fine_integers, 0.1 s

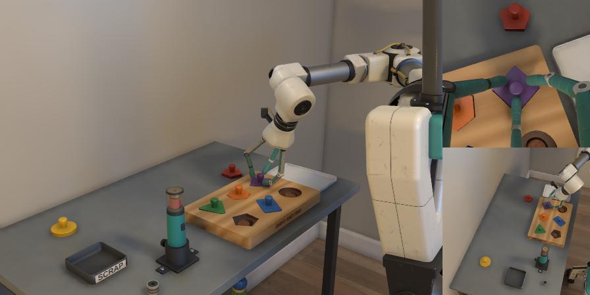R 523 -259 834, 43 -17 -89, -73 -64 -23, 31, tips 0 -22 200, 20 11 199, -18 11 199. Base. Camera -184 850 1425, 57 -74 -36, -80 -61 0
52275,-25949,83411,-27179,13072,-7357,3136,0,-2210,19965,1974,1148,19929,-1830,1092,19910,0,0,0

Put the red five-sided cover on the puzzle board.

51916,-25782,86174,-27178,13068,-7359,3171,0,-2143,19964,1983,1161,19923,-1845,1141,19915,-5,6,1
